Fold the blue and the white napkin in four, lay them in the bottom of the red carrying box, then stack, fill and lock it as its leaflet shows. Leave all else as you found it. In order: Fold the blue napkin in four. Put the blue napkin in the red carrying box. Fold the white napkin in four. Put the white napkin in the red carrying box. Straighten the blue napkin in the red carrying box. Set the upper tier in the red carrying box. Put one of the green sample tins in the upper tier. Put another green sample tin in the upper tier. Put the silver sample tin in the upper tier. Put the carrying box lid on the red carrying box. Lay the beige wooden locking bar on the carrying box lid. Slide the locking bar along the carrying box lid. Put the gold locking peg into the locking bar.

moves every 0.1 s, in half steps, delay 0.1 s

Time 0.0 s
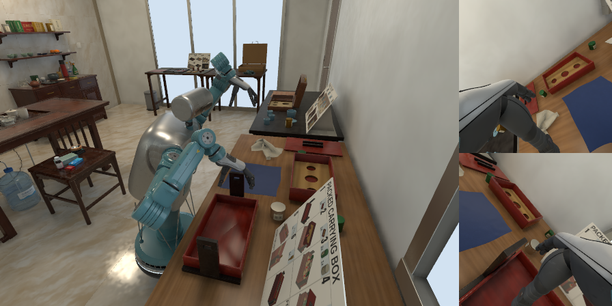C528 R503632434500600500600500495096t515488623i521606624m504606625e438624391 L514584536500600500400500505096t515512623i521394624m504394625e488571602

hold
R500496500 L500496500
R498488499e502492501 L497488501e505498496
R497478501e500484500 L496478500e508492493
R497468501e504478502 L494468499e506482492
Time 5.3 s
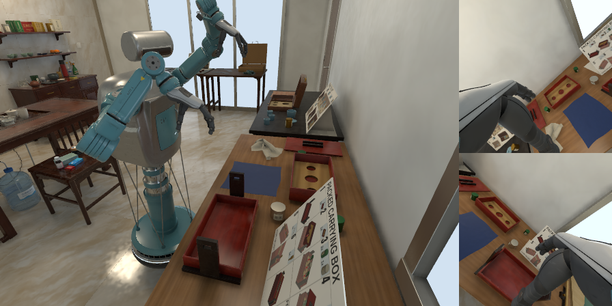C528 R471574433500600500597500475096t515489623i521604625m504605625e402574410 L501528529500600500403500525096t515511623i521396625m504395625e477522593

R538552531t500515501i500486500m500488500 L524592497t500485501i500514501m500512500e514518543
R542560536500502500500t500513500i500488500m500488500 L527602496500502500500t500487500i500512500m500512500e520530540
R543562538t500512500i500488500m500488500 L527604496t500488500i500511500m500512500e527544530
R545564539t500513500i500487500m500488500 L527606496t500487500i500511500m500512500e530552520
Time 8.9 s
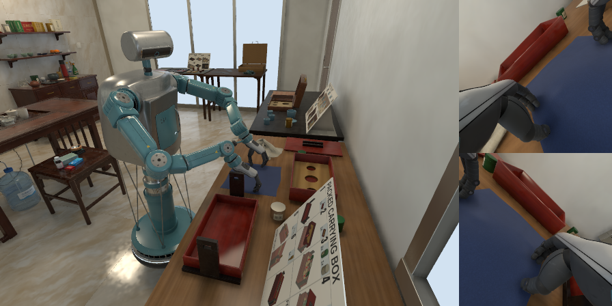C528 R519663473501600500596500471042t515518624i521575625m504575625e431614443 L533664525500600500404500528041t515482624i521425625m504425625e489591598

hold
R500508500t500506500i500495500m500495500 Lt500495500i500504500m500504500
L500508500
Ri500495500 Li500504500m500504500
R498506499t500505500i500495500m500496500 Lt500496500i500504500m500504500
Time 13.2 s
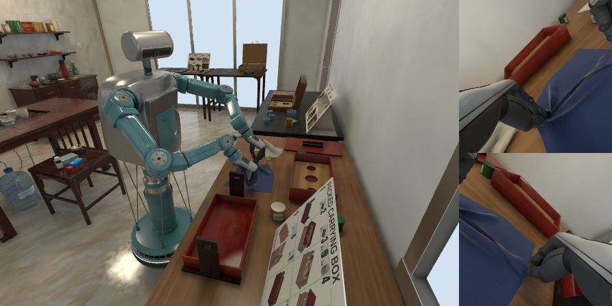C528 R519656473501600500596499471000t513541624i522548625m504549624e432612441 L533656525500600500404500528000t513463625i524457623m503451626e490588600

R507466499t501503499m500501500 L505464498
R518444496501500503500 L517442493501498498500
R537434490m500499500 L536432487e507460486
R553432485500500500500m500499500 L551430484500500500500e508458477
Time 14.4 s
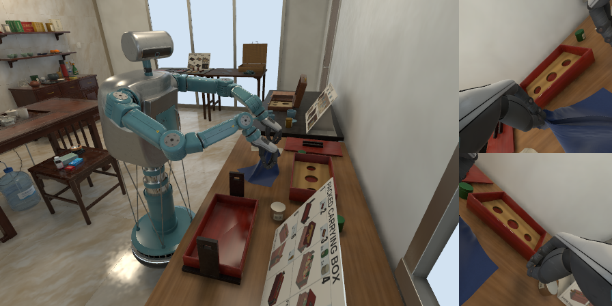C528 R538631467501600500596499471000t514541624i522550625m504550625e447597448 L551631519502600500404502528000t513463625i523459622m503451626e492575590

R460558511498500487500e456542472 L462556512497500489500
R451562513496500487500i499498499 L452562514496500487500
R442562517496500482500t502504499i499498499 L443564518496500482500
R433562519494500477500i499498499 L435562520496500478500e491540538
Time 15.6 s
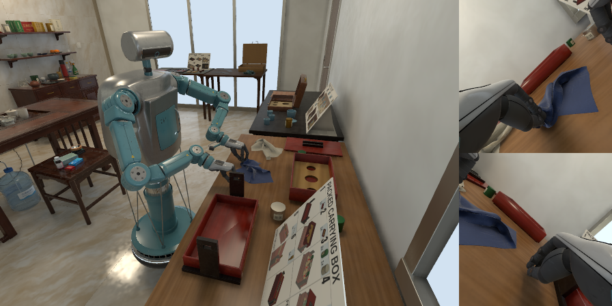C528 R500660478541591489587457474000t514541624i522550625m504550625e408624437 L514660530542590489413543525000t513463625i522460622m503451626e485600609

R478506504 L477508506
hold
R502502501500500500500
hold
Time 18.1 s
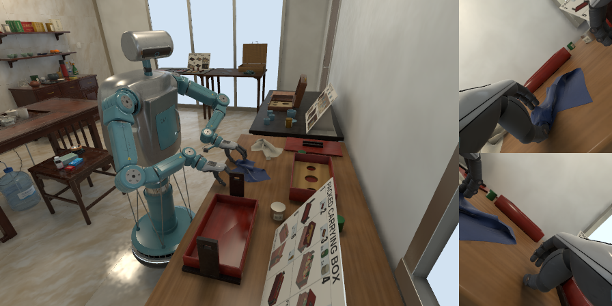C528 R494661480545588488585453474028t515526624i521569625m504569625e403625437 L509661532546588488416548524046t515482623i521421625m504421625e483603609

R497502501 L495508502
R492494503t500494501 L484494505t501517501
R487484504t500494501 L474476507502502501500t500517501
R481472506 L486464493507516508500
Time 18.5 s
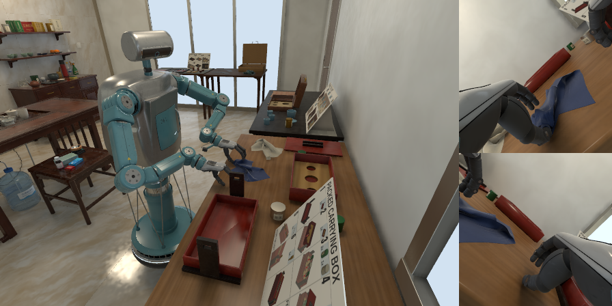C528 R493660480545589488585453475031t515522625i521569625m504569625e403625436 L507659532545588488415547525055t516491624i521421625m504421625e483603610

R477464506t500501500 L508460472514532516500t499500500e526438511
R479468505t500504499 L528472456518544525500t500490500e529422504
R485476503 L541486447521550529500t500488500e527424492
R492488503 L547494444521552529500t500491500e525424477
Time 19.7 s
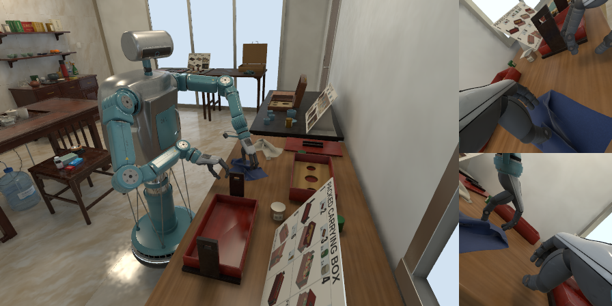C528 R488653482545588488585453475029t515524624i521569625m504569625e401624435 L521657510501600500449500586050t515486624i521421625m504421625e492574593

L500502500
hold
Rt500499500i500502500m500502500 Li500501500m500501500
R494500511498492504500t500496500i500504500m500505500 L492498507500502500500t500496500i500505500m500505500
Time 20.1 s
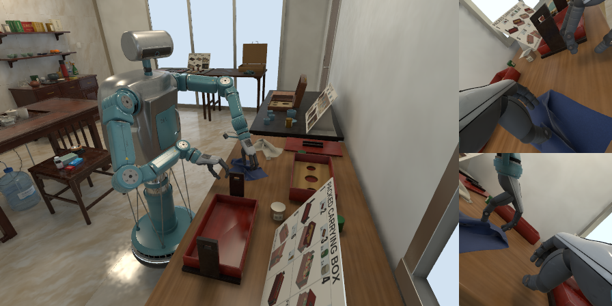C528 R488653482545588488585453475029t515524624i521569625m504569625e401624435 L521657510501600500449500586050t515486624i521421625m504421625e492575593

R488498528498482508500 L483494516499506502500
R482496547495470513500 L472488524499512502500t500496500i500505500m500504500
R476496564495458518500e523482487 L461482532500516500500t500499500i501500500m499500500
R470496575493450521500 L457480534500516500500t500494500i500503500m500502500
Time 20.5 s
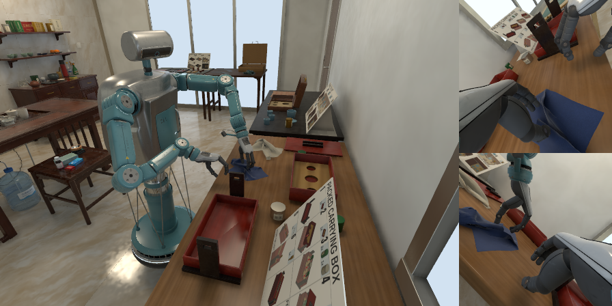C528 R485653489540591492591459490037t515521624i521573625m504574625e402623434 L516655513500600500454500589041t515482624i521426625m504426625e492573597

R471496577494448524500 L457482534501516503500t500498500i500501500m500501500
R470496579494448524500 L466486527501514503500t500496500i500503500m500502500
R469494581494446524500 L474490520500510500500t499500500i500499500m500500501
R469496581494446524500 L485494512i500499500m500499500
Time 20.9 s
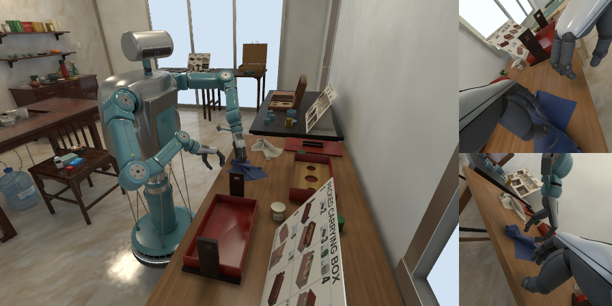C528 R478652506526597500593475527038t515520624i521573625m504574625e410619433 L508652520500600500464500593036t516479624i521428625m504427625e492569605

R472496580494448524500e569478520 Lt500501500
R473496578492450523500 Le501492494
R473496574493452521500
R477498562497460519500
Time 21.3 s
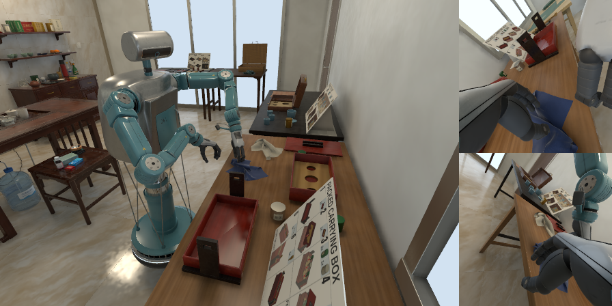C528 R472651523509600501579492561038t515520624i521573625m504574625e423615437 L507651521500600500465500594038t515479624i521427625m504426625e492568607

R483498545497470514500 Lm500501500
R491500527498482508500
hold
R499500502
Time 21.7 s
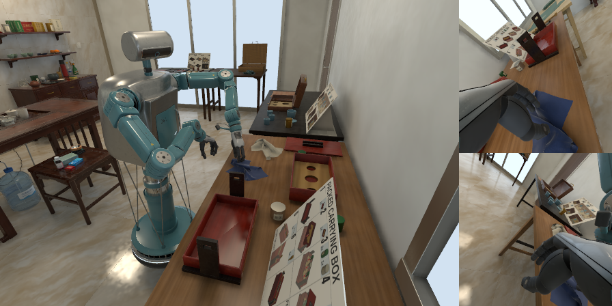C528 R468651531500600500566500575038t515520624i521573625m504574625e432613443 L507651521500600500465500594038t515479624i521427625m504427625e492568607

hold
hold
B502499500
B512498500
B526496499
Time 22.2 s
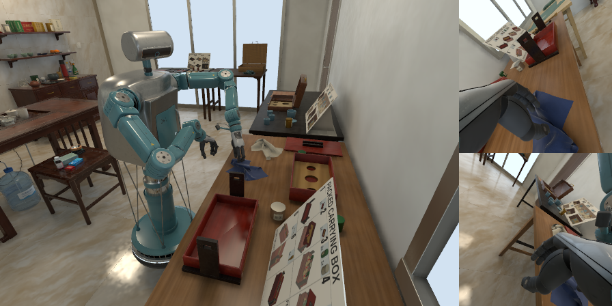C528 R469651531501600500567500575038t515520624i521573625m504574625e432613443 L507651521500600500465500594038t515479624i521427625m504427625e493568607

B540494499
B549493499
B552492499
B549493498
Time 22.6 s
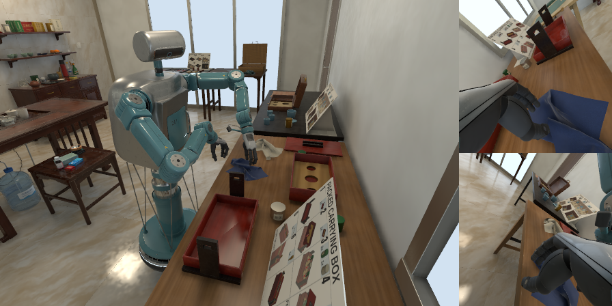C528 R486651523500600500567500574038t515520624i521573625m504574625e447613436 L525651513500600500465500594038t515479624i521427625m504427625e507568600

B539494498
B524496499
B509499500
L495496502
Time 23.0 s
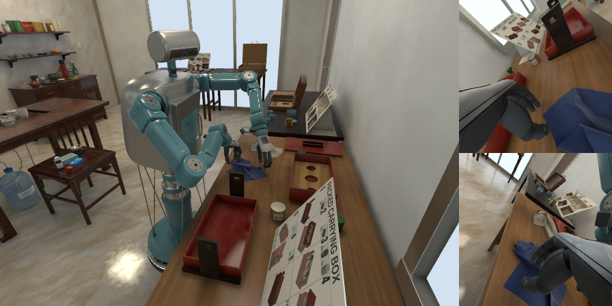C528 R500651516500600500567500574038t515520624i521573625m504574625e463613429 L539652506500600500465500594038t515479624i521427625m504427625e524568592

hold
hold
hold
hold
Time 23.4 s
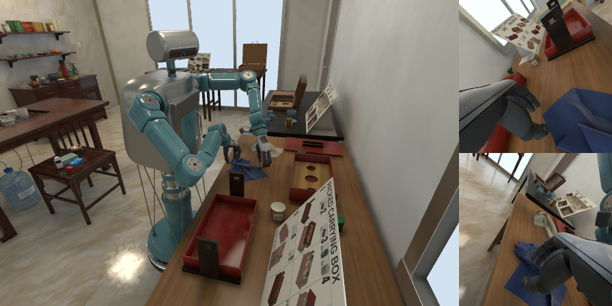C528 R499651517500600500567500574038t515520624i521573625m504574625e463613429 L538651507500600500465500594038t515479624i521427625m504427625e524568593

R500502500 L500502500
R500516500 L500516500
R500534500 L497532501
R497544501 L497544501
R497546501 L497546501
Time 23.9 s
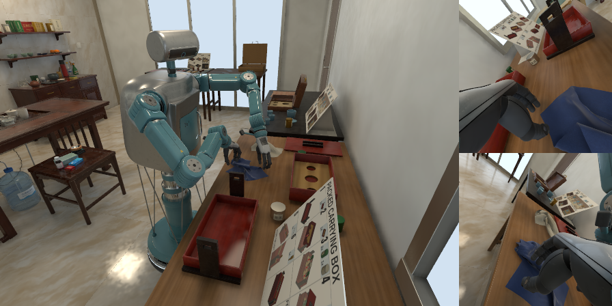C528 R499654517500600500567500574038t515520624i521573625m504574625e461614429 L538655507500600500465500594038t515479624i521427625m504427625e524571592

R498538499 L499538502
R500528500 L500528500
R500520500 L500520500
R500516500 L500514500
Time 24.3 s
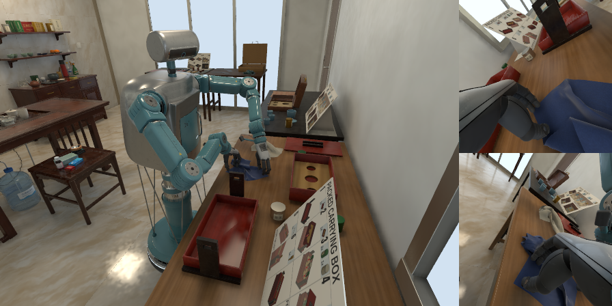C528 R499662517500600500567500574038t515520624i521573625m504574625e459617430 L538663507500600500465500594038t515479624i521427625m504427625e524577591

L500508500
R500508500 Lm500499500
hold
hold
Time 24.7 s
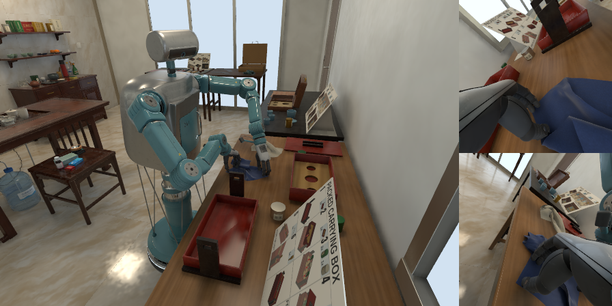C528 R499664517500600500567500574038t515520624i521573625m504574625e458618430 L538664507500600500465500594038t515480624i521427625m504427625e523578591

Rt500504500i500498500m500498500 Lt500498500i500502500m500502500
Rt500506500i500496500m500495500 Lt500495500i500504500m500504500
Ri500496500
R501506498i500496500m500495500 L499506502t500495500i500504500m500504500
Rt501505500i500496500m500495500 Lt500495500i500504500m500504500
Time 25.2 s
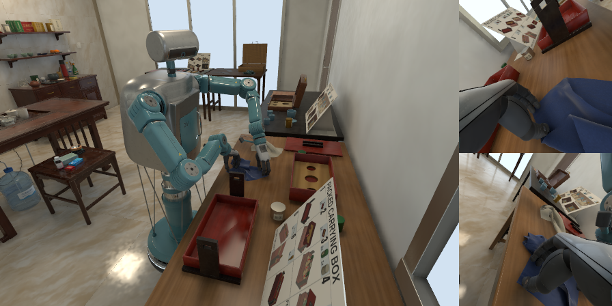C528 R499664517500600500567500574033t514522624i521570625m504570625e458618430 L538664507500600500465500594033t515478624i521430625m504430625e523578591

Ri500496500m500495500 Lt500495500i500504500m500504500
Rt501505500i500495500m500495500 Lt500494500i500504501m500504501
Rt500505500i500495500m500495500 Li500504500m500504500
R500506500t500505500i500495500m500495500 Lt500494500i500505500m500505500
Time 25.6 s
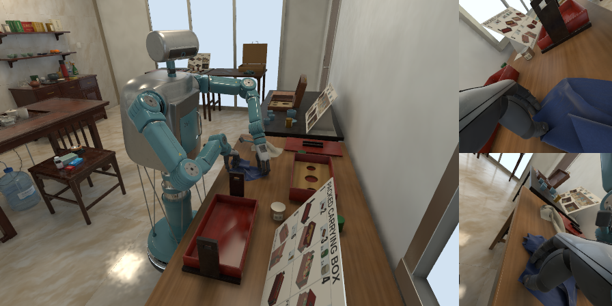C528 R499664517500600500567500574024t515525624i521565625m504564625e458618430 L537664507500600500465500594025t515475625i521434625m504435625e523578591

Rt500506500i500495500m500495500 Lt500495500i500506500m500505500
Rt500506500i500495500m500495500 Lt500494500i500505500m500505500
Rt501506500i500495500m500495500 Lt500493499i500506500m500505500
Rt501506500i500494500m500495500 L502506501t500492499i500506500m500505500
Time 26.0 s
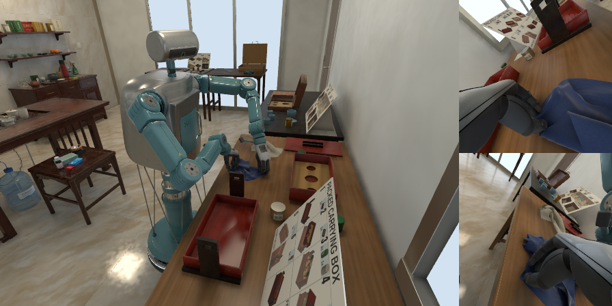C528 R499663517500600500567500574014t514529625i521559626m504557625e458618430 L537663507500600500465500594015t515470625i521440626m504441625e523578591

Rt501506500i500494500m500495500 Lt500492499i500505500m500505500
Rt501507500i500494500m500495500 Li500506500m500505500
Rt500507500i500493499m500495500 Lt500495500i500506499m500505500
Rt500508499i500494498m500495500 L499508502t500495500i500507499m500506500
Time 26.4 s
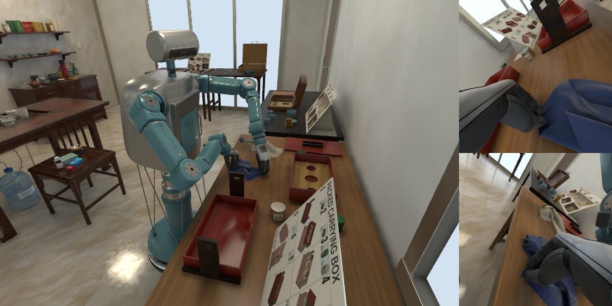C528 R499663517500600500567500574002t515535625i521553626m504551626e458618430 L538663507500600500466500594002t515463624i521446626m504447626e524578591

Rt500507500 Lt500493499m500506499
Rt501512497i500494498m501497499 Lt501490497i499507497m500504498
Rt502520493i499489496m501494497 Lt502481493i499512495m501506496
Rt503526489i498486493m501492495 L500508504t502475490i498515493m501508495
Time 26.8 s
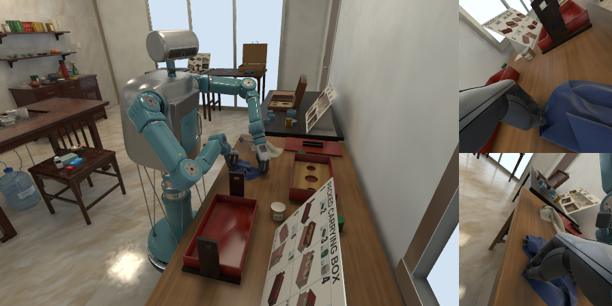C528 R499663517500600500567500574000t514537626i521548625m504548626e458618430 L538663506500600499465501594000t515463626i521451625m504450626e523578591

R501506498t503525490 Lm501507497
R501506498i497487494 Li497512494
Lt504478491
Lm500506497
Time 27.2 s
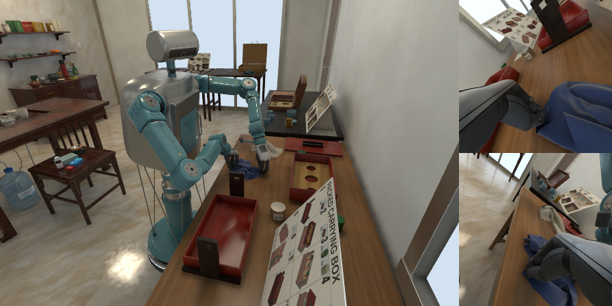C528 R499663517500600500567500574000t515539625i522547625m504548626e458618430 L538664507500600500465500594000t513461625i522454624m504452625e523578591

hold
R501496498 L499498502
R501480498 L499482502
R500466500 L500468500
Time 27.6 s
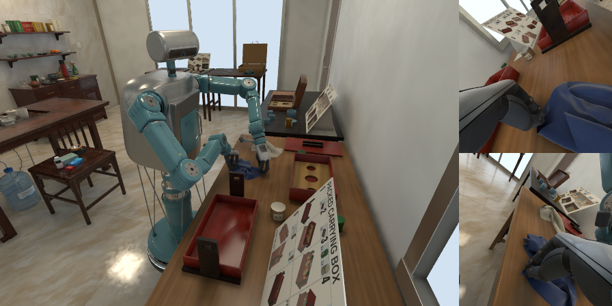C528 R499663517500600500567500574000t515539625i523546624m504548626e458618430 L538663507500600500465500594000t513461625i522455624m504452625e524578591

R499462502 L500462500
R500472500 L502470501
hold
R500498500
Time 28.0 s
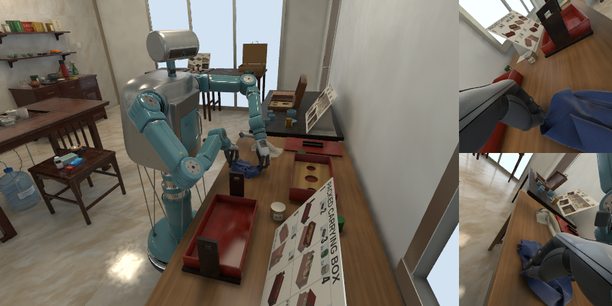C528 R499656517501600500567500574000t515539625i523546624m504548626e460616430 L538656507500600500465500594000t513461624i522455624m504452625e524573593

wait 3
L498500499
R497502501
L497498501
R499500502
L500500500
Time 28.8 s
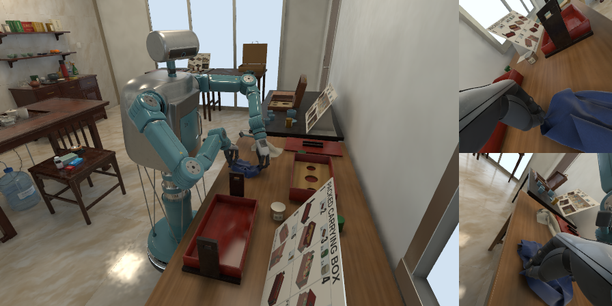C528 R499656517500600500567500574000t515539625i523546624m504548626e460616430 L537656507500600500465500594000t513461624i522455624m504452625e524573593

hold
hold
R498480504500494500500 L505480503500504500500
R498456508499488502500 L510456507500508500500
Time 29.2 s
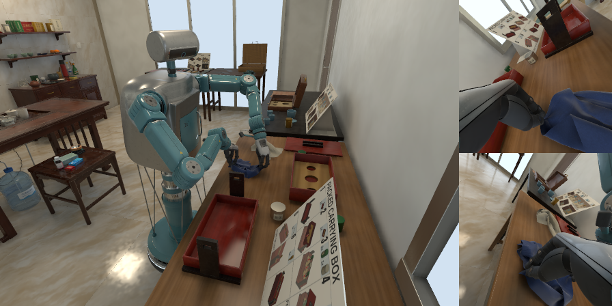C528 R499656517500600500567500574000t515539625i523546624m504548626e461616430 L537656507500600500466500594000t513461624i522455624m504452625e524573593

R499440515499486502500 L515438510500510500500e499436506
R501432519500484500500 L518434514500512500500
R501428523500482500500 L522428518500514500500
R503428529500482500500 L524428524500514500500
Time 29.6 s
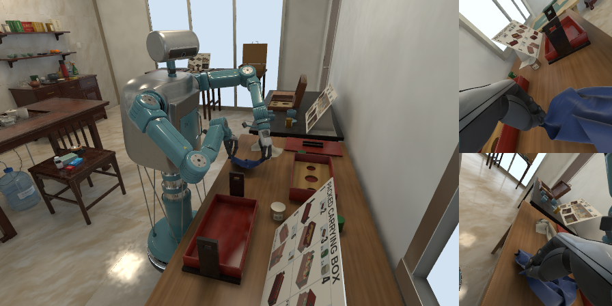C528 R499643520500600500558500581000t515539625i523546624m504548626e467610431 L541643509500600500473500596000t513461624i522455624m504452625e524562595

R505430534500482500500 L525428529500514500500
R508430536500482500500 L526430532500514500500
R511430540500482500500 L528432533502514501500
R510432541500480500500e543452538 L529432535502514501500
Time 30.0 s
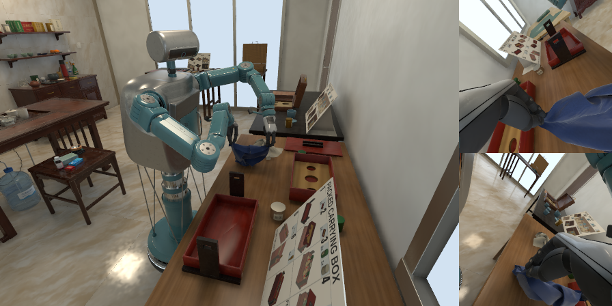C528 R500628528500600500547500588000t514539625i523546624m504548626e476602437 L546628515500600500483500599000t512461624i522455624m504452625e522557603

R512434542502480501500 L532434539500514500500
R513438545502482501500 L533438540500514500500
R515446549500484500500 L532446542500514500500e493492519
R515454549500484500500 L534454543500512500500
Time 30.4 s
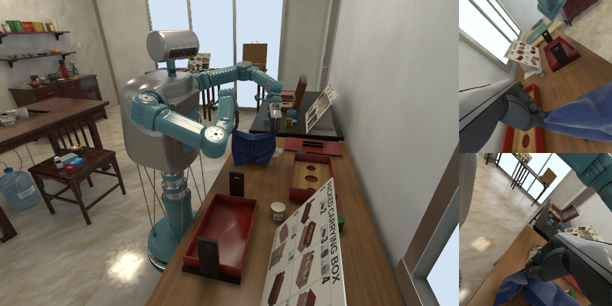C528 R502614537500600500534500594000t514540625i523546624m504548626e485593446 L553614524500600500493500600000t512461624i522456624m504452625e520557609

R515466544500486500500 L531466541500510500500
R514478539500490500500 L524480535500508500500
R509490523 L514490521
R503496508501498498500
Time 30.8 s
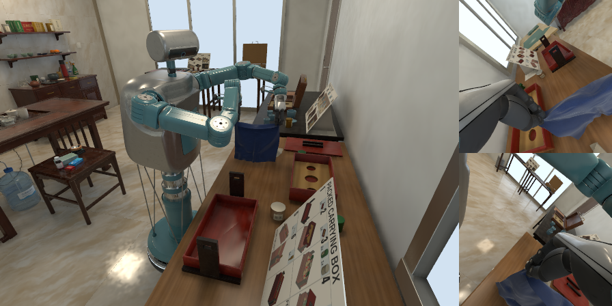C528 R505608546499600499526501597000t514540625i523545624m504548626e489587456 L558608532500600499500501600000t512461624i522456623m504452625e519556612

hold
hold
hold
hold
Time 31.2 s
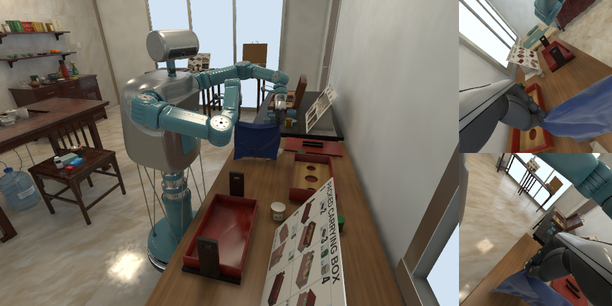C528 R505608546500600500525500597000t514540625i523545624m504548626e489586457 L559608532500600500500500600000t512461624i522456623m504452625e518556613

hold
hold
hold
hold
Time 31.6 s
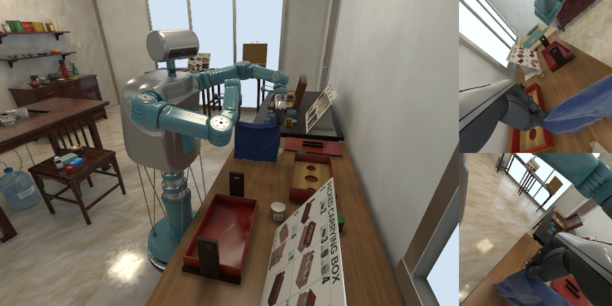C528 R505608546500600500525500597000t514540625i523545624m504548626e489586457 L559608532500600500500500600000t512461624i522456623m504452625e519556613

hold
hold
hold
hold
